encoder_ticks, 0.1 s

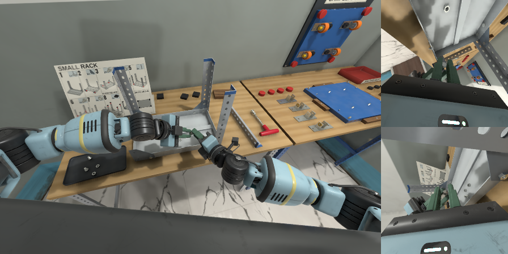R joints 61 32 -79 112 -24 -39 -31, 501 13 126, 77 60 -19, 4 -35 -94, 19. L joints 82 42 -84 113 47 -41 -18, 503 48 121, 46 -60 -66, 83 4 55, 12. Torso joints 476. Base. Head 5 49. Camera 143 6 574, 66 5 -75, 8 -100 0
2737,2416,1147,3326,1780,1600,1690,19,2978,2525,1088,3332,2588,1579,1838,12,476,0,0,2048,2101,2602

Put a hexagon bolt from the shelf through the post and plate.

2737,2429,1145,3341,1783,1595,1685,22,2978,2525,1088,3332,2587,1579,1839,0,476,0,0,2048,2101,2602
